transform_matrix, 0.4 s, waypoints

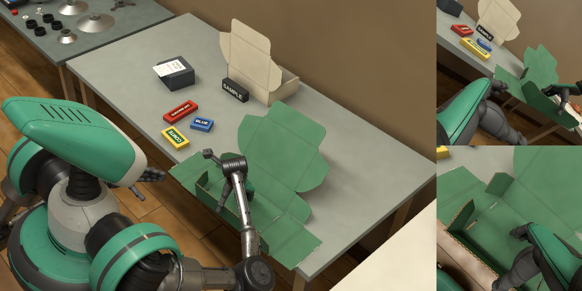R 505 5 818, -34 5 -94, 92 23 -32, 96, tips 15 -10 123, 21 105 124, 4 107 125, -13 107 121, -28 103 103. L 367 225 810, 36 -91 -20, -93 -37 0, 96, tips 15 12 123, 21 -106 124, 4 -106 125, -12 -107 122, -28 -104 102. Base. Camera -232 -795 2066, 48 56 -68, 76 -65 1
right matrix: -0.202 0.919 -0.339 0.505 0.972 0.231 0.045 0.005 0.120 -0.320 -0.940 0.818; gripper: 0.096; thumb: 0.015 -0.010 0.123; index: 0.021 0.105 0.124; middle: 0.004 0.107 0.125; ring: -0.013 0.107 0.121; little: -0.028 0.103 0.103
left matrix: 0.073 -0.930 0.360 0.367 -0.183 -0.367 -0.912 0.225 0.980 0.001 -0.197 0.810; gripper: 0.096; thumb: 0.015 0.012 0.123; index: 0.021 -0.106 0.124; middle: 0.004 -0.106 0.125; ring: -0.012 -0.107 0.122; little: -0.028 -0.104 0.102
base: 0.000 0.000 0.000

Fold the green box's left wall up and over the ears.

right matrix: -0.200 0.910 -0.364 0.506 0.972 0.231 0.043 0.004 0.123 -0.346 -0.930 0.810; gripper: 0.095; thumb: 0.015 -0.008 0.123; index: 0.021 0.106 0.124; middle: 0.004 0.117 0.123; ring: -0.013 0.107 0.122; little: -0.028 0.105 0.101
left matrix: 0.075 -0.927 0.368 0.371 -0.173 -0.375 -0.911 0.224 0.982 0.005 -0.189 0.803; middle: 0.004 -0.107 0.125; ring: -0.012 -0.107 0.121
